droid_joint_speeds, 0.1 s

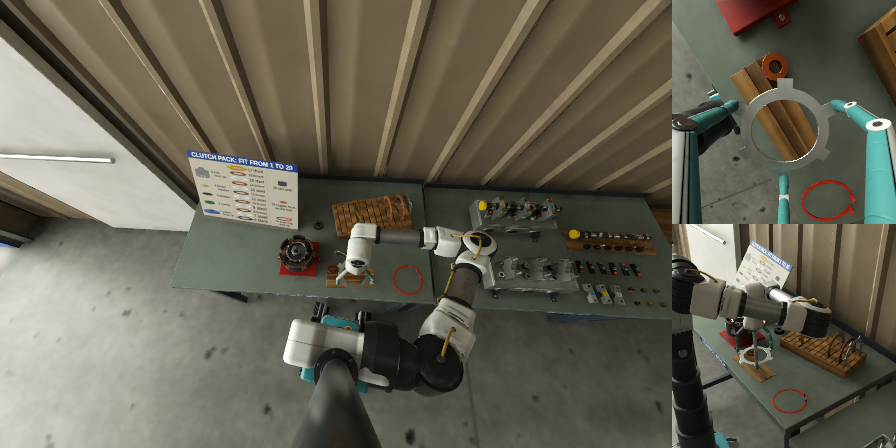R joints 75 29 -98 121 -110 84 -38, 302 -18 69, 0 0 -100, 67 -74 1, 152, tips 0 -81 199, 72 42 200, -72 41 200. Torso joints 469. Base. Camera 38 5 1122, 42 9 -91, 20 -98 0

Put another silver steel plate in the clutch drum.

[0.18, -0.46, 0.23, -0.26, 0.32, 0.15, -0.19, 0.22, 0.000, 0.000, 0.000, 0.000, 0.000, 0.000, 0.000, 0.000, 0.000, 0.000, 0.000, 0.000, 0.00]
